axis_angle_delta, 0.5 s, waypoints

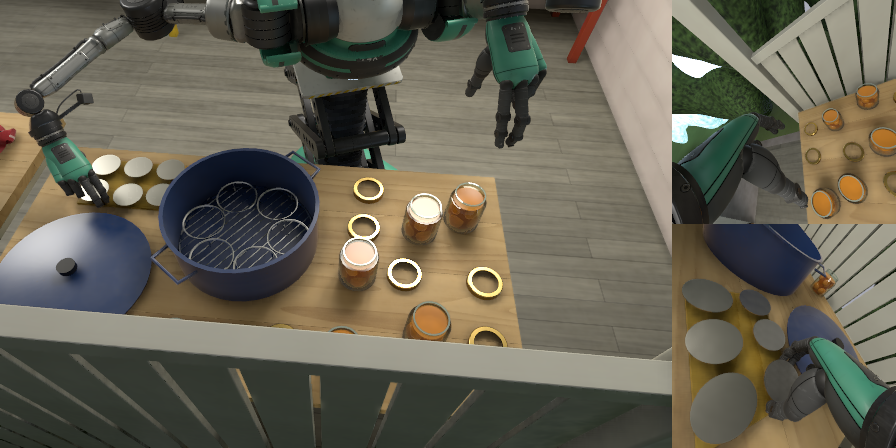R 223 -678 21, 0 1 -100, 91 41 1, 63, tips 15 7 124, 24 85 126, 6 85 125, -10 41 66, -21 39 60. L 577 41 384, 0 0 -100, -100 0 0, 96, tips 15 12 123, 24 -105 124, 6 -106 125, -10 -40 66, -22 -39 59. Base. Camera 1047 -351 854, -56 18 -81, 28 96 2

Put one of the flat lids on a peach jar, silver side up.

right position: 0.4 0.4 2.5; gripper: 5.8; thumb: 0.0 0.2 0.0; index: 0.0 -0.1 0.0; middle: 0.0 -0.2 0.0; ring: 0.0 0.0 -0.1; little: 0.0 0.0 -0.2
left position: 0.0 0.0 0.0; thumb: 0.0 0.0 0.0; index: 0.0 0.0 0.0; middle: 0.0 0.0 0.0; ring: 0.0 0.0 0.0; little: 0.0 0.0 0.0
base: 0.0 0.0 0.0
